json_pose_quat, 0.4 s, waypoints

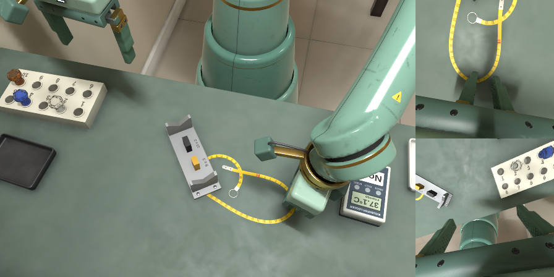R 387 -139 171, 0 0 -100, 0 -100 0, 110. L 454 231 17, -1 -17 -99, -100 10 -1, 26. Camera 688 206 586, -43 -23 -87, -38 92 -6
{"right": {"position": [0.387, -0.139, 0.171], "rotation": [0.000, 1.000, 0.000, -0.001], "gripper": 0.110}, "left": {"position": [0.454, 0.231, 0.017], "rotation": [0.060, 0.669, -0.738, 0.060], "gripper": 0.026}}

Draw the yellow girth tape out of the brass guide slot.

{"left": {"position": [0.454, 0.232, 0.075], "rotation": [0.060, 0.670, -0.738, 0.060], "gripper": 0.096}}
